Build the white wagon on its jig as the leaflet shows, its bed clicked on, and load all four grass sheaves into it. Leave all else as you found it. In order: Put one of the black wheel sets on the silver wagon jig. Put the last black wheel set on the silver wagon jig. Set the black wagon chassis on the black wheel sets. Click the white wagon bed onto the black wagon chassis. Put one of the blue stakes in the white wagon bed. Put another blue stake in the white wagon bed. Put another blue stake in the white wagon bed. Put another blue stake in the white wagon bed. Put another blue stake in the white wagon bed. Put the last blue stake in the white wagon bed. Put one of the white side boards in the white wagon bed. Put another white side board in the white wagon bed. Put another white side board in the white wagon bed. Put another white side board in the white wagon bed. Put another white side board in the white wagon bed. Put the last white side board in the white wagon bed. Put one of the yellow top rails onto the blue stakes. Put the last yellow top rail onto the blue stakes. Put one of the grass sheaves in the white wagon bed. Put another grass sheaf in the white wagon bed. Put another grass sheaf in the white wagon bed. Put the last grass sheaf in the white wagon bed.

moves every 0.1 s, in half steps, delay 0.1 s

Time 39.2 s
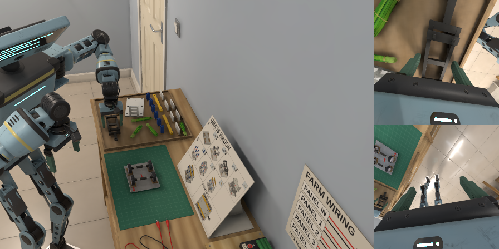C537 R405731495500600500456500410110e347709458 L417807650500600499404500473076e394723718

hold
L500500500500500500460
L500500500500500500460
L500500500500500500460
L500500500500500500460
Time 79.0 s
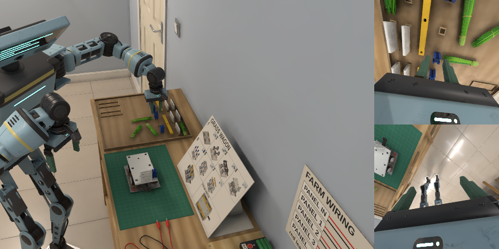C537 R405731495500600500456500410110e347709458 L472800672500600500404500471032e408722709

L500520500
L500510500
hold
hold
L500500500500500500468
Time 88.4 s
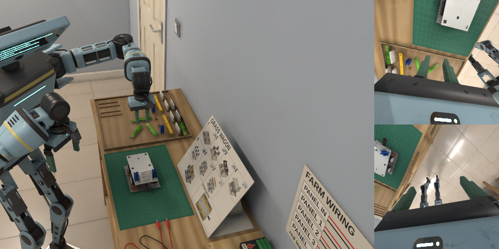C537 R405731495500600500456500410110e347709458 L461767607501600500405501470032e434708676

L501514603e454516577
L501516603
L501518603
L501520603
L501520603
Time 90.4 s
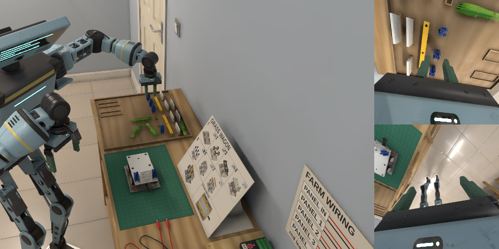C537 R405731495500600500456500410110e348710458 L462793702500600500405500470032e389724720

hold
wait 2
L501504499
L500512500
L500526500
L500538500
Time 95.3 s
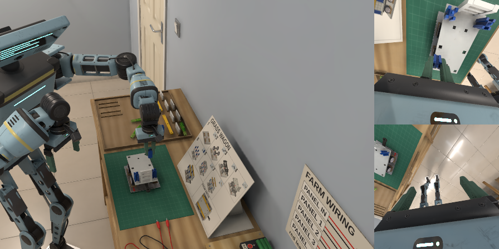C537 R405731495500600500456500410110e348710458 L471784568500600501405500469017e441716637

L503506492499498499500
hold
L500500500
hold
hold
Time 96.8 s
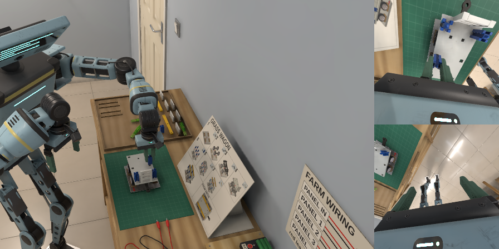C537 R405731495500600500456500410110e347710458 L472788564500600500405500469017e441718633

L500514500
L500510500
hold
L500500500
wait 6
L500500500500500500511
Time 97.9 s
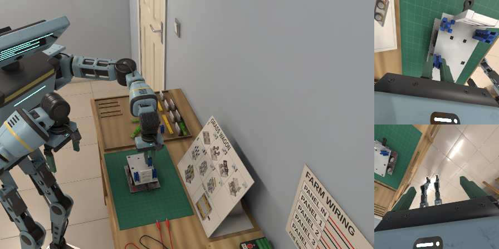C537 R405731495500600500456500410110e347710458 L472791564500600500405501469017e441719633

hold
hold
hold
L500498500
L500494500
L500482500
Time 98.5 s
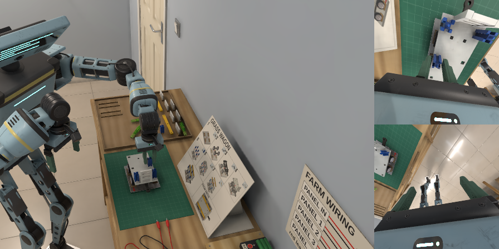C537 R405731495500600500456500410110e347710458 L472790564500600500405500469028e441719633

L500466500
L498450513
L496442531
L496446554e500464558
L492460579e496470581
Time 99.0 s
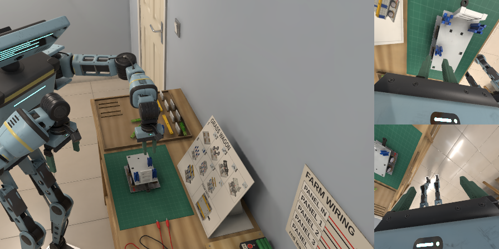C537 R405731495500600500456500410110e347710458 L471778569501600500405501469028e441714637

L490472597500502500504e492482596
L490480603e484488600
L490492606
L491496604
L490500606
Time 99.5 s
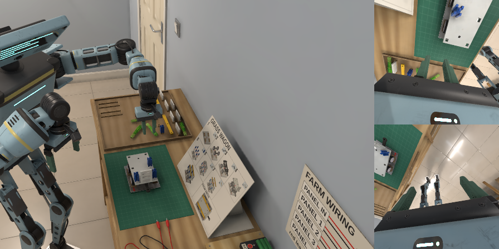C537 R405731495500600500456500410110e347710458 L469773596501600500405501469032e438709663

L490500606
L490504606e458506584
L489506604e452506581
L489506604
L491508604
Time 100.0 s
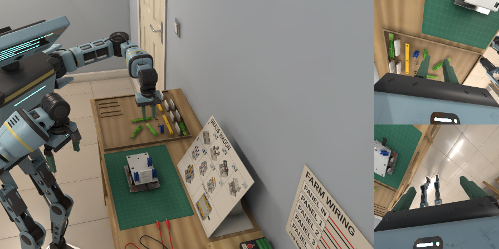C537 R405731495500600500456500410110e347710458 L466773625501600500405501469032e427712689

L491510604
L490512606
L489512604
L490514603
L491514604
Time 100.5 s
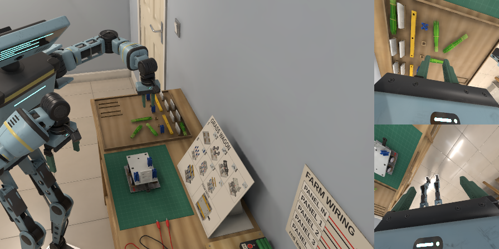C537 R405731495500600500456500410110e347710458 L463776655501600500405501469032e410717707

L490514606
L490516603
L490520603
L490520603500502500500e448516521
L490520603e456516520
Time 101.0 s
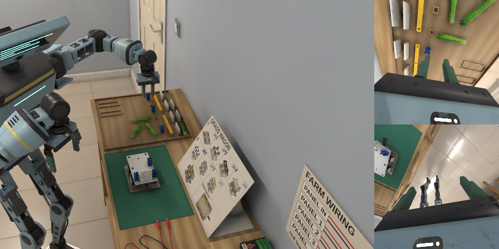C537 R405731495500600500456500410110e347710458 L461781684500600500405500470032e394722718

L490524603e460514516
L492526602e466510513
L492534593e474510511
L492538579
L496534556
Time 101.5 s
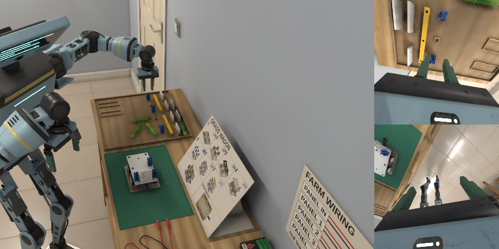C537 R405731495500600500456500410110e348710458 L458789711500600499404500470032e383725722

L498524530
L498512510
hold
L500500500
hold
hold
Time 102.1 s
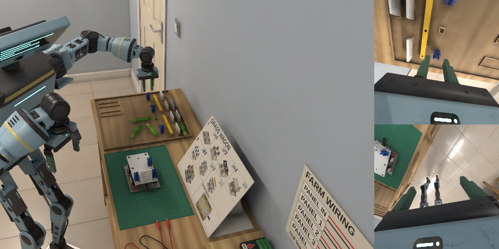C537 R405731495500600500456500410110e348710458 L457793717500600500405500470032e382726722

hold
L500504500
L500512500
L500526500
L500538500
L500538500
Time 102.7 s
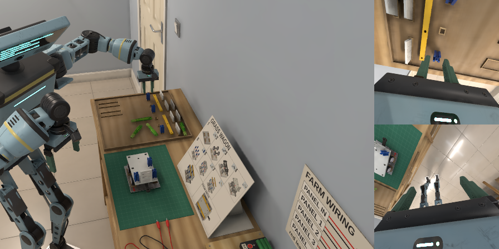C537 R405731495500600500456500410110e348710458 L458796717500600500404500470032e382725722

L500532500
L500522500
L500512500
hold
hold
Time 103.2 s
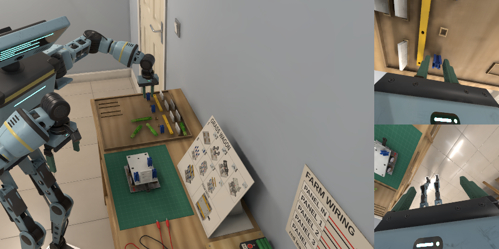C537 R405731495500600500456500410110e348710458 L458804717500600500404500470032e384725721

L500500500500500500468
hold
hold
hold
L500498500
L500496500
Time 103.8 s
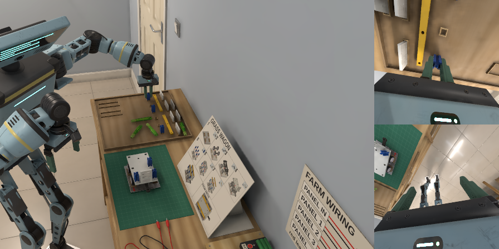C537 R405731495500600500456500410110e348710458 L458804717500600500404500470017e385725721

L500490500
L500476497
L499462493
L498452472e493504504
L500450448e497506500
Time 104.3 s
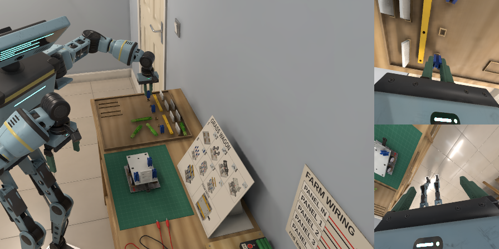C537 R405731495500600500456500410110e348710458 L458799716501600500405500470017e383725722

L499456424
L498464405
L497472398
L497478395
L497482395
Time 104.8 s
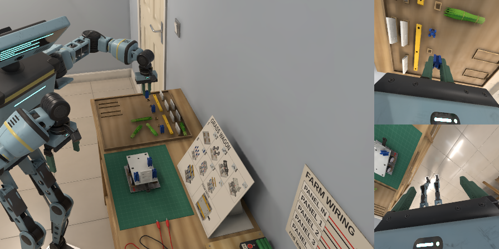C537 R405731495500600500456500410110e348710458 L457787694501600500405501470017e385724721

L499484394
L497488392
L497490392
L499490394500498500500
L499490394e569480459
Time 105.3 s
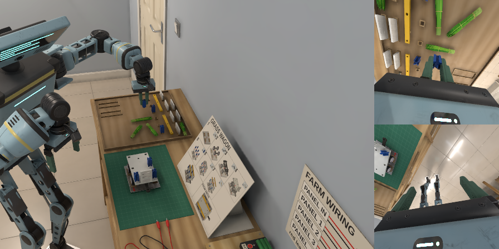C537 R405731495500600500456500410110e348710458 L456783665501600500405501470017e399721715

L499492391
L500490392
L496494394
L499494394
L499496394e563480424
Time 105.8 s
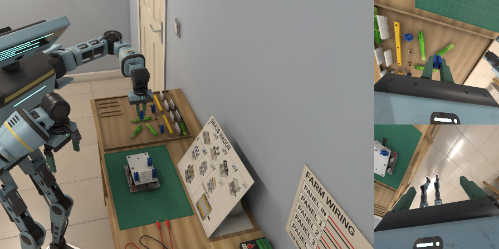C537 R405731495500600500456500410110e348710458 L456781635501600501405501469017e418716701

L497498392e559480420
L497498392e555486412
L497500392e549490409
L499498394
L499502394
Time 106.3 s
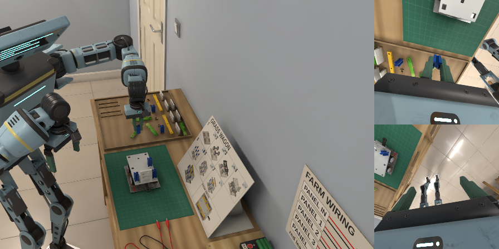C537 R405731495500600500456500410110e347710458 L455780608500600500405501469017e433711677

L499502391
L497504392e523498399
L499508394e516500397
L499512397e510508400
L497522409500498500500e504516411
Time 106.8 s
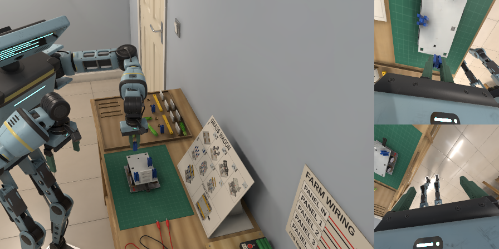C537 R405731495500600500456500410110e347710458 L454781575500600500405501469017e441711649

L499526426e499518426
L500520456
L499514482
hold
L500502500
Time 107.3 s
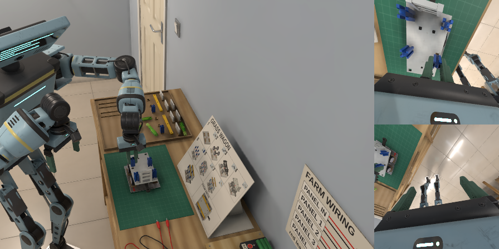C537 R405731495500600500456500410110e348710458 L454787559500600501405501468017e441715632

hold
hold
L500500500
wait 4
L500502500
L500504500
L500508500
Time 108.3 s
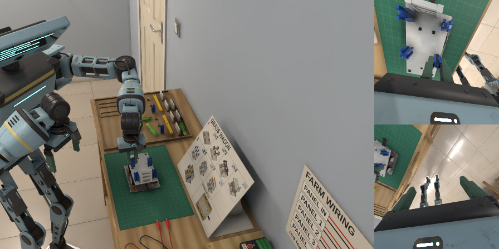C537 R405731495500600500456500410110e348710458 L454787558500600500405501469017e441715632

L500512500
L500514500
L500512500
L500508500
hold
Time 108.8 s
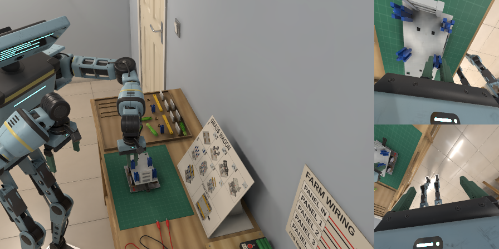C537 R405731495500600500456500410110e348710458 L454790558500600500405501469017e441717632

hold
L500500500
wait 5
L500500500500500500511
hold
hold
hold
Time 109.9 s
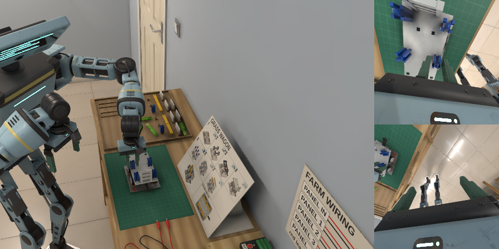C537 R405731495500600500456500410110e348710458 L454791558501600500405501469028e441717632

L500498500
L500494500
L500482500
L500466500
L504452507
L507444519e498466524
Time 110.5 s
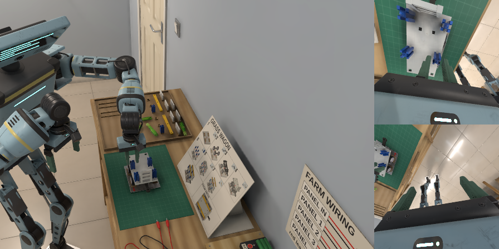C537 R405731495500600500456500410110e348710458 L454785558501600500405501469028e441715632

L513444540e499466542
L522452564e500474564
L529470583500500500504e498486579
L533484590500498500500e493494583
L533496596e491502580
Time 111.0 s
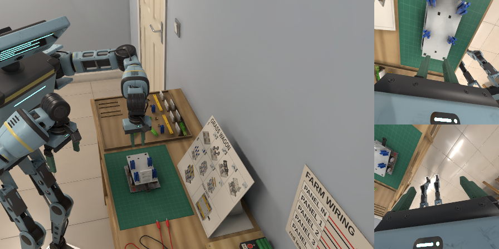C537 R405731495500600500456500410110e348710458 L460773574501600500405501468032e441708646

L533506596e488508577
L534510594e484508576
L533512593e481508570
L531518594500498500500e478512567
L531522594e477514563
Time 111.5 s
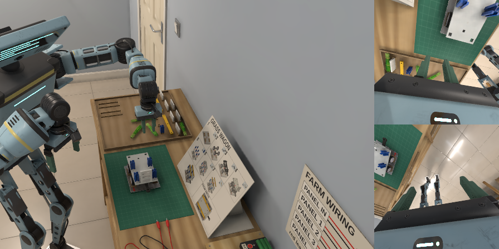C537 R405731495500600500456500410110e347710458 L469775601501600500405501468032e437710668

L533524593e476514559
L533528590e476518553
L532532589500498500500e476518547
L532538589e478516540
L528542579
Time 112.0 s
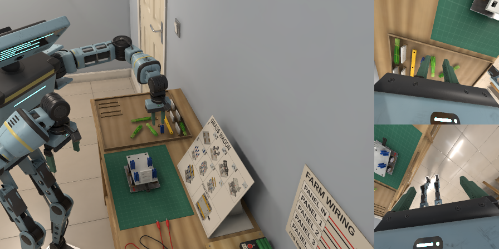C537 R405731495500600500456500410110e348710458 L478783626500600500406500466032e430714684

L522548564
L516542546
L508526523
L503512509500498500500
L501504501
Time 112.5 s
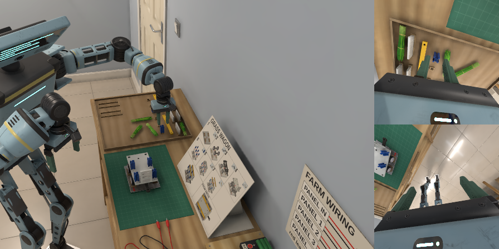C537 R405731495500600500456500410110e348710458 L482793639500600500406500466032e427719689

hold
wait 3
L499502501500502500500
L497504506500504500500
L494512511500506500500
L493522513500508500500
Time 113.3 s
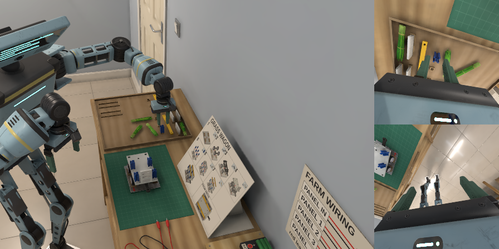C537 R405731495500600500456500410110e348710458 L482794640500600500406500467032e427719690

L496530507500506500500
L499534501
L500532500
L500526500
L500516500
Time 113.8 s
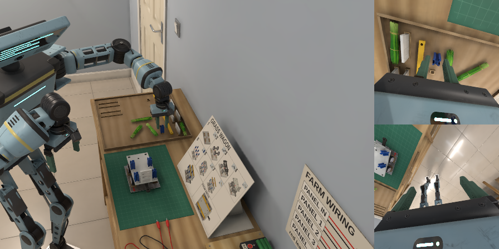C537 R405731495500600500456500410110e348710458 L481801641500600500404500471032e427722690

L500508500
hold
hold
L500500500500500500468
hold
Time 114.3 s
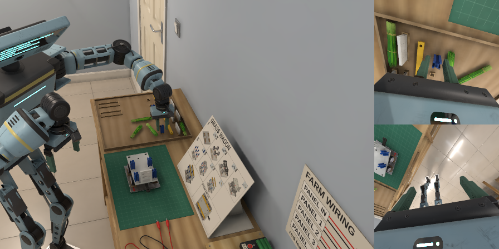C537 R405731495500600500456500410110e348710458 L481804641500600500404500471032e427723689

hold
hold
hold
L500496500
L500490500
L499476499e499486501
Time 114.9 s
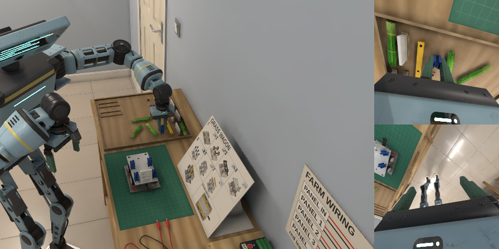C537 R405731495500600500456500410110e348710458 L481803641500600500404500471017e427723690

L499460493
L495444477
L487440457
L482442432
L478452413e527476458
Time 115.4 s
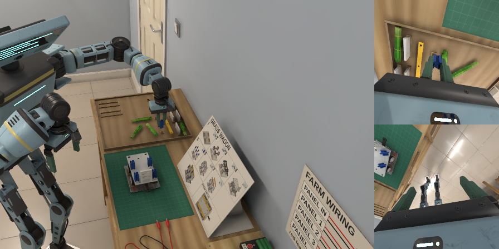C537 R405731495500600500456500410110e347710458 L480792636500600500404500471017e427718689

L476464402
L475472397500498500500
L473482396500498500500
L473488396
L473496396e529490420
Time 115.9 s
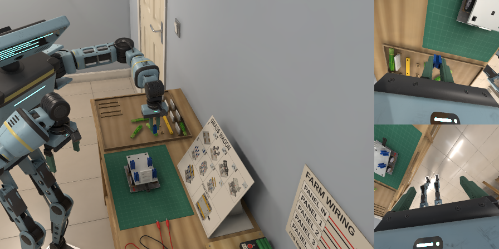C537 R405731495500600500456500410110e347710458 L473782610501600500405501470017e435714675

L475504397e523492420
L478516410500498500500e519504427
L482526429e513512441
L488526459e507512463
L498512483
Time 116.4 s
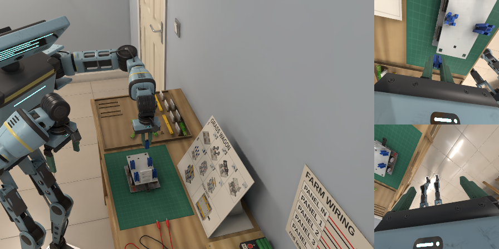C537 R405731495500600500456500410110e348710458 L466785584500600501405500469017e440714654

L500508497
L500504500
hold
hold
hold
hold
